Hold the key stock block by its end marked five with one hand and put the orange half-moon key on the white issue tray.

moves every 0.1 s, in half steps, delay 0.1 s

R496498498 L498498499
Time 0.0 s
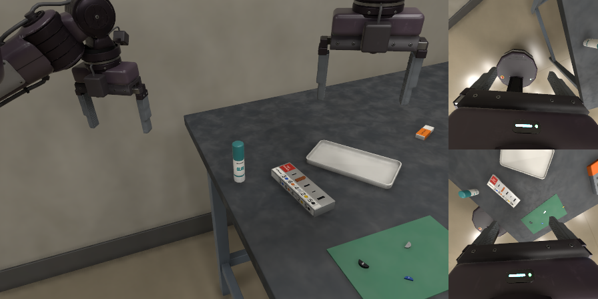C534 R547558366500600500596500472110e532459299 L440579394500600500596500472110e367557351

R495504497503498499500 L503502504506502497500
R492514498507494499500 L512510516515508492500
R488528500512488500500 L523518529528514486500
R484540500516482500464 L534524539538518480464
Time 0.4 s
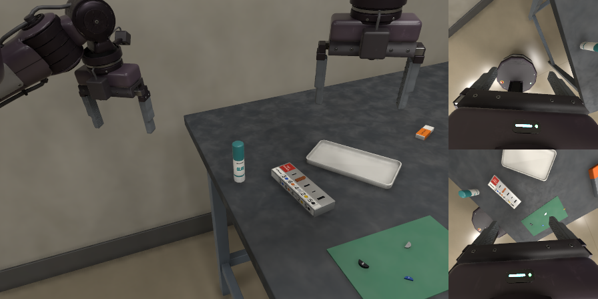C534 R546560366500600504597501476110e532460297 L442581397504600508595499469110e366557351

R478550502519476499500 L544528544545520476500
R477556504517474498500 L552530547548522478500
R478566506514470496500 L559532546549524477500
R477578508512464495500 L567538544547526476500
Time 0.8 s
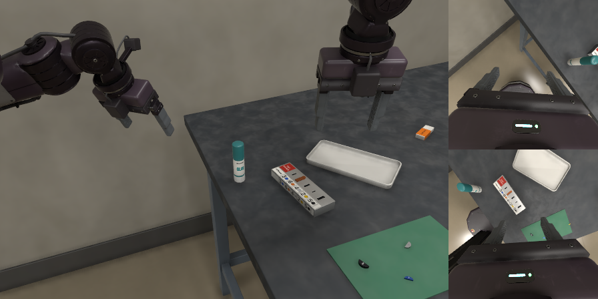C534 R542572367499599516600502494074e532464293 L453588406522590539589498454094e355555363

R478584511506460494500 L569538537542528477500
R482582508498460492500 L565532531535532478500
R486578504489464492500e498664495 L557524522526536478500
R487574500481466492500e484668512 L545514518519538478500
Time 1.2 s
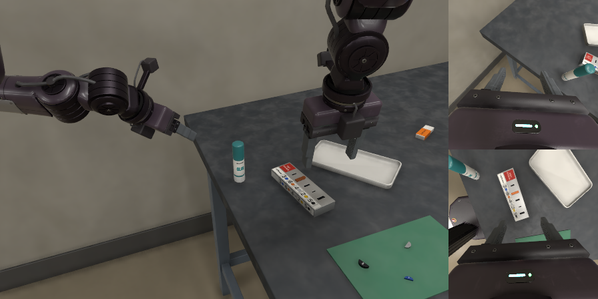C534 R538593370499599515596497526074e535490293 L470596415549568554574501432074e353545383

R484560500478470495500e479634534 L530506516515536481500
R487544500480478496500 L516500516510530485500
R491526500486486497500 L508498511507522492500
L503498504503510495500
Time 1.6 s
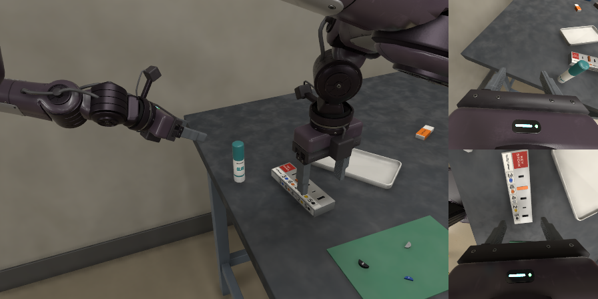C534 R536603370500600502591500542074e532509298 L474597418566559547558500419074e350544386

hold
L497498496500500500500
hold
R497498501
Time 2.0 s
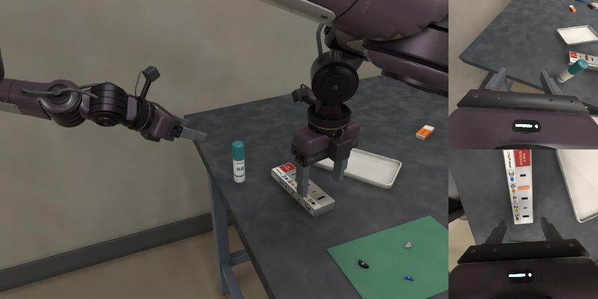C534 R536604369500600500590500544074e531511300 L475597418568558546556500417074e349543386

hold
hold
L498496499
L496496498
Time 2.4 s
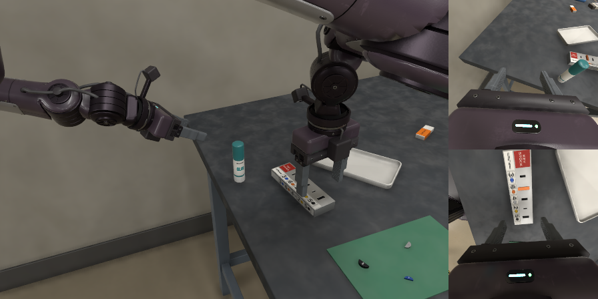C534 R536604370500600500590500543074e531511300 L475597418568558546556500417074e350543386

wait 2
L498498499
R496500498
R497512496
R499526497
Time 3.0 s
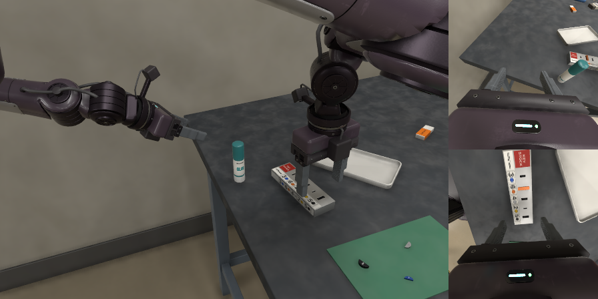C534 R536605370500600500590500543074e531512300 L474597418568558546556500417074e349543386

R498542499
R496550498500500500460
R496540498500500500460
R498524499500500500460
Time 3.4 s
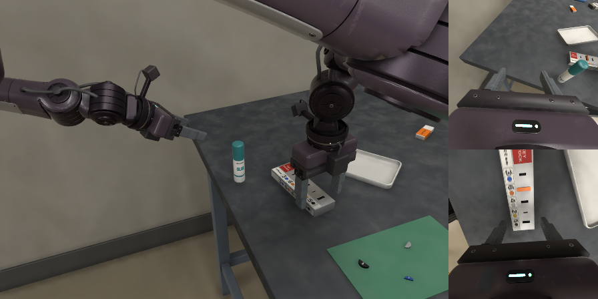C534 R536613370500600500590500543074e529516301 L475597418568558546556500417074e349543386

R498510499
hold
R498498499500500500460
R498498499500500500460
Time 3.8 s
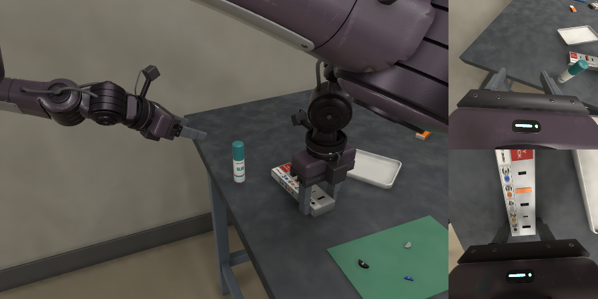C534 R536617370500600500590500543050e528518302 L475597418568558546556500417074e349543386

R498498499500500500490
R496498498500500500490
R496498498500500500490
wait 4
R495486504500504500500
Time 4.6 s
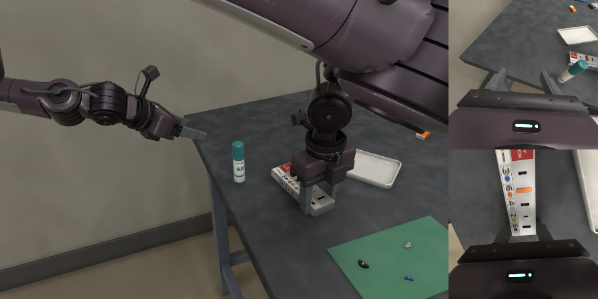C534 R536617370500600500590500543050e528518302 L475597418568558546556500417074e349543386

R490476515500510500500
R476472544503526499500
R462474566502540501500
R456478581502548501500e483528573
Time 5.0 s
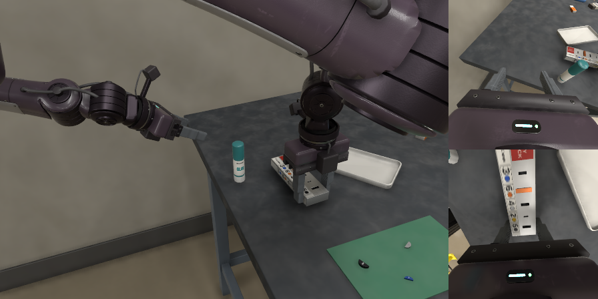C534 R532612378500600500597500526050e527522308 L475597418568558546556500417074e349543386

R455484587502552501500e488512585
R454486589502552501500e489502587
R455486587503552499500e482500588
R452488583503554499500e476498585
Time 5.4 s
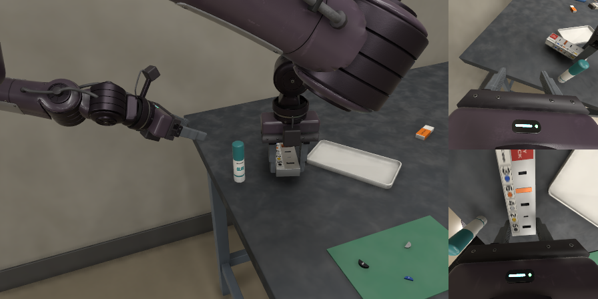C534 R522610398500600499599500486050e523523326 L475597419568558546556500417074e349543386

R446492582503554499500e468500585
R441496579503552499500e457510579
R437500575503552499500e447514576
R433504573503554499500e442512573
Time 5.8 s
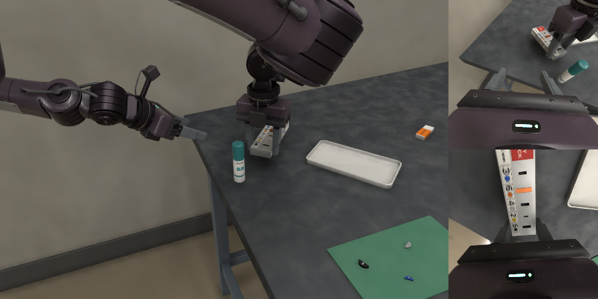C534 R512610413499600499588500452050e517524340 L475597418568558546556500417074e349543386

R434506571503552499500
R438510564503548499500
R447514555503540499500
R467516536503526499500
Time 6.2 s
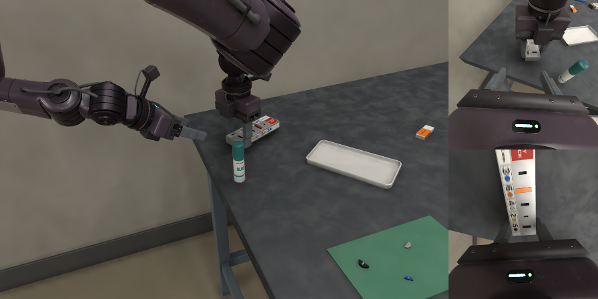C534 R498613429499600499563500422050e504526355 L474597418568558546556500417074e349543386

R485516515501512498524
R496508503
hold
R500498496501500498500
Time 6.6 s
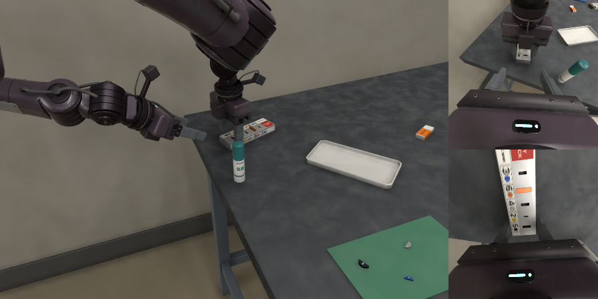C534 R495616433499600500556500417058e498525361 L474597418568558546556500417074e349543386

hold
hold
hold
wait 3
R496496495
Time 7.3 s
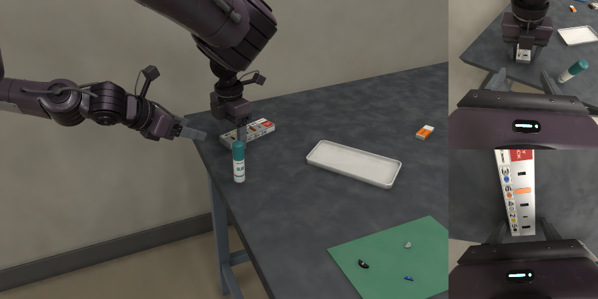C534 R496617432500600500556500417074e498526360 L474597418568558546556500417074e350543386

R494496494
R496496495
hold
hold
R498474499
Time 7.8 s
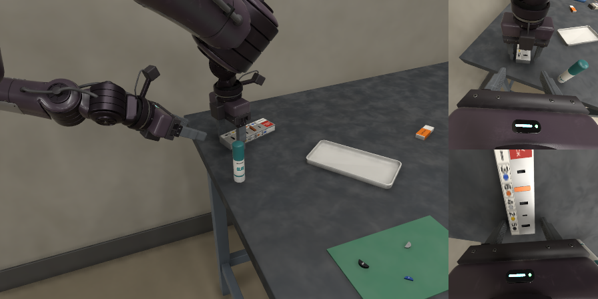C534 R495616432500600500556500417074e498526360 L474597418568558546556500417074e350543386

R498454499500502500500
R502450501500518500500
R508456502500534500500
R513472505500542500500
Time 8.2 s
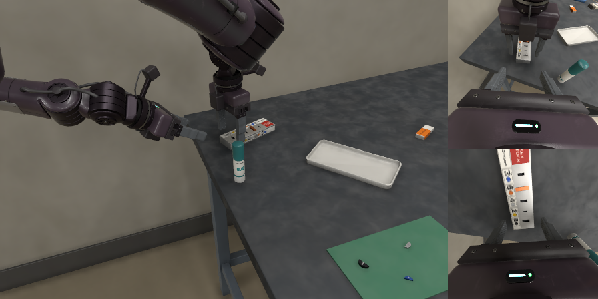C534 R496609432500600500551500414074e500525359 L474597418568558546556500417074e350543386

R515488506500548500460
R512494507500550500460
R514494508500550500460
R514494508500550500500
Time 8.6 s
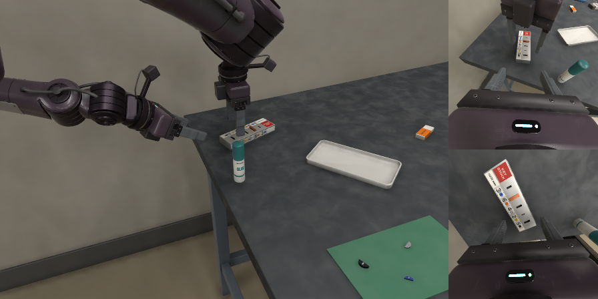C534 R499605434500600500519500402073e500524360 L474597418568558546556500417074e350543386

R512494507500548500468 L500500500
R512494507501548498500e485506506 L513504509
R514494508501550498500e483512502 L530510521
R513496505500550500500e483512502 L544516528
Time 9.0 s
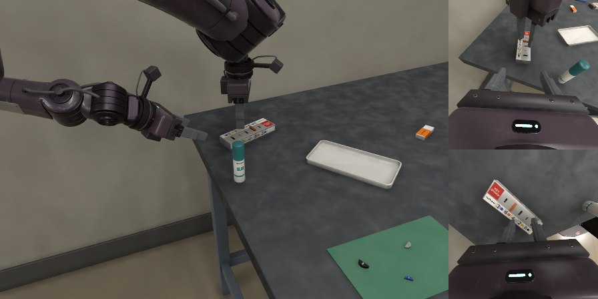C534 R503604437500600500476500403027e497524362 L477598420568557546556500417074e354543386

R514494508500548500500e482516499 L551520532
R515494506500548500500e478524495 L552524535
R513494505501550498500e479524493 L548528533
R513498505501550498500e481520494 L539538528501500498500
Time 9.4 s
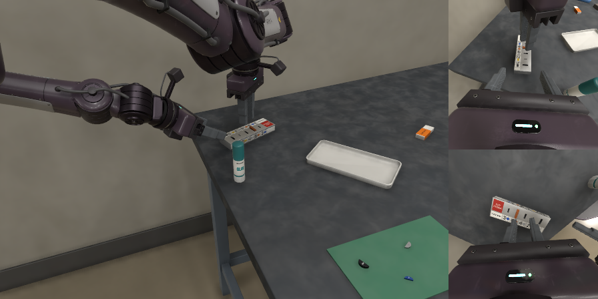C534 R507604439500600500446500416026e494528361 L487602427568558546556500417074e365543386

R513502505501546498500e482516495 L531546522501500498460
R509504505501536498500e486512497 L520542513500500500460
R505506503501526498500e489508499 L511530508500500500460
R500502500501514498500 L503516504
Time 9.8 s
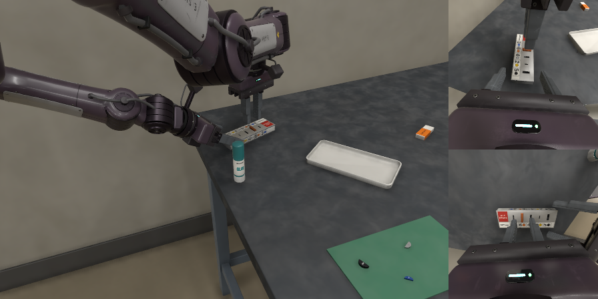C534 R510605440500600500421500439026e490532359 L495612432568557546556500417073e379541382

R498498499 L498502499502500501460
L495500497502500501490
R497498496500500500500 L495500497500500500490
L495500497500500500490
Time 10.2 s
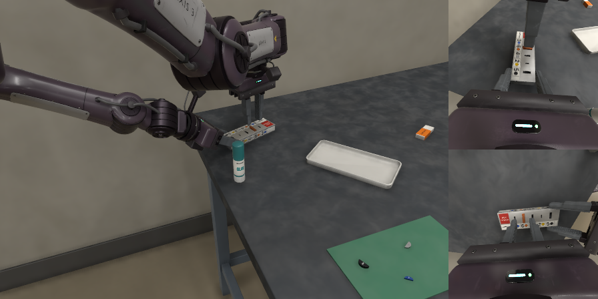C534 R510606440500600500417500444026e489533358 L496614433568557546556500417050e382540381

R496496498
hold
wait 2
R496512498500500500494
R496528495500498500500e496500503
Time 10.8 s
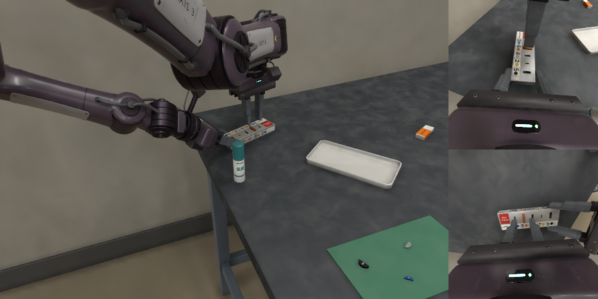C534 R510606441500600500417500444026e489533359 L496614433568557546556500417050e382540381

R497526496e493502501
R496518498e495498504
hold
R496500495
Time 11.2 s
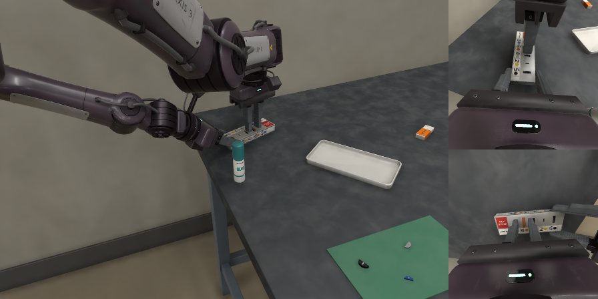C534 R510612441500600500418500443020e488534358 L496614433568557546556500417050e382540381

hold
R497498496500500500480
hold
hold
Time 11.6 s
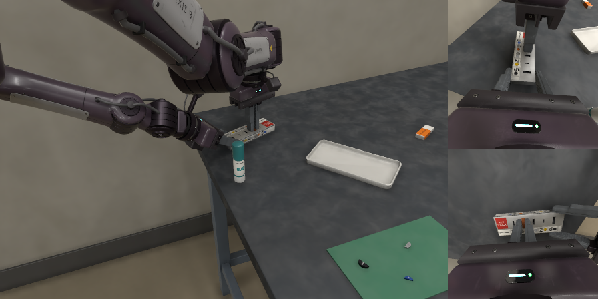C534 R510612440500600500418500443005e488534358 L496614433568557546556500417050e382540381

hold
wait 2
R496486498
R499474497
R510462490e491514488
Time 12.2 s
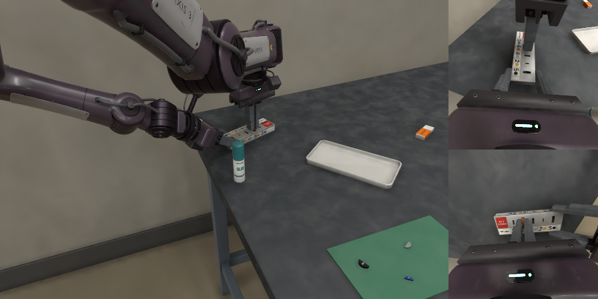C534 R510610440500600500417500444005e488534358 L496614433568557546556500417050e382540381

R524454477e488524480
R549470456e496526473
R573490442e508522468
R584502434
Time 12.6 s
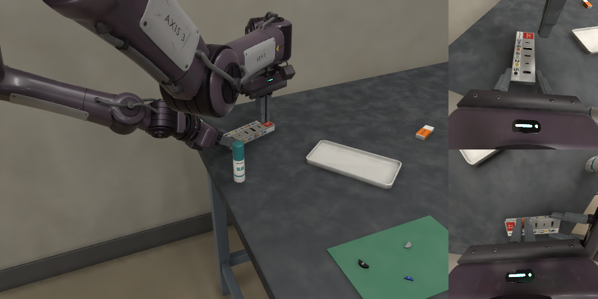C534 R519603434500600500418500443005e486540353 L496614433568557546556500417050e382540381

R584502434
R583500436
R580500437
R581502435
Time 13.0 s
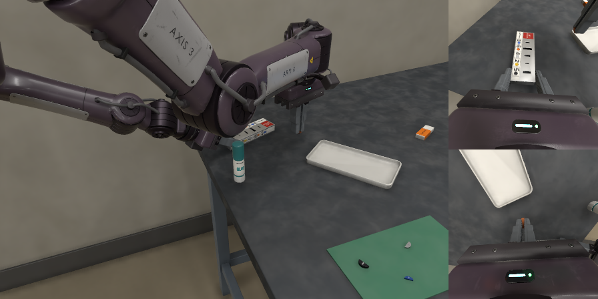C534 R538604420500600500418500443005e490543346 L496614433568557546556500417050e382540381

R583502436
R580506437e547480480
R575512441e549476481
R557520454e542480486
